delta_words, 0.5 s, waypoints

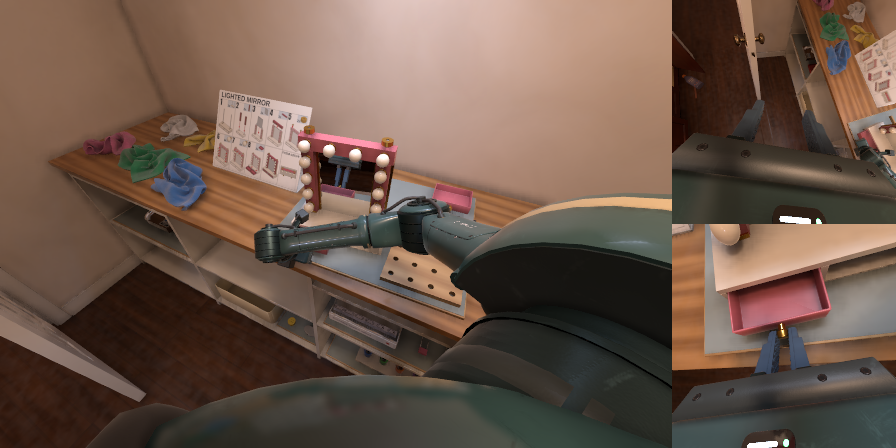R -92 567 477, 20 79 58, 94 1 -33, 14. L -470 118 115, -46 71 54, 76 0 65, 54. Base. Head -35 44. Camera 604, 0 70 72, 100 0 0

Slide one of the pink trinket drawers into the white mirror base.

R right 18 away 54 tipaway 0 close 14 L right 0
